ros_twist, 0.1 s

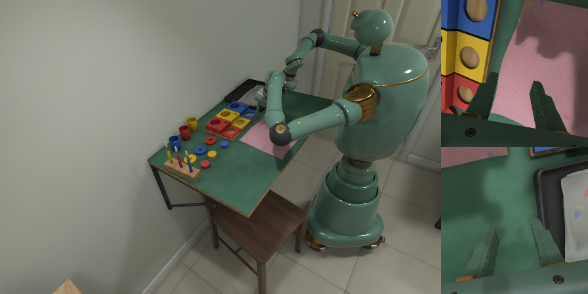R 464 1 1051, 32 -2 -95, 94 -7 32, 41. L 483 197 1052, 32 -3 -95, -94 8 -32, 41. Base. Camera 36 1199 1782, 45 -61 -65, -85 -51 -12

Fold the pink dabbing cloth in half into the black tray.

right_twist: {linear: {x: -0.089, y: 0.147, z: -0.025}, angular: {x: 0.04, y: 0.43, z: -0.13}}
right_gripper: {position: 0.043}
left_twist: {linear: {x: -0.063, y: 0.147, z: -0.027}, angular: {x: 0.04, y: 0.35, z: -0.11}}
left_gripper: {position: 0.043}
cmd_vel: {linear: {x: 0.000, y: 0.000}, angular: {z: 0.00}}
